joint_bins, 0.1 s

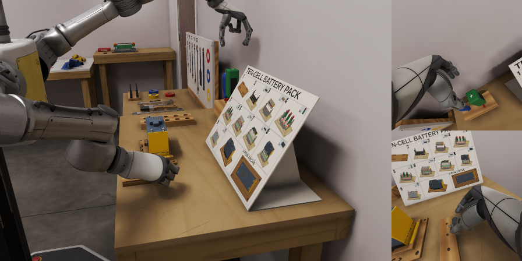R joints 42 99 -62 142 -164 38 -35, 478 -284 35, 34 65 -68, 88 -47 0, 5, tips 17 36 122, 19 66 124, 7 47 80, -11 44 72. L joints 114 42 -95 50 -81 68 -148, 802 107 327, 1 3 -100, -100 -1 -1, 69, tips 12 -8 134, 26 -93 135, 7 -94 135, -11 -44 71. Torso joints 639. Base. Camera 419 -1038 448, 18 91 -36, 98 -21 -2

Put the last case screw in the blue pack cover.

96 126 162 126 129 122 124 13 128 128 128 128 128 128 128 128 128 128 128 128 128 128 128 128 128 128 128 171 128 128 128 128 128 128 128 128 128 128 128 128 127 128 128 128
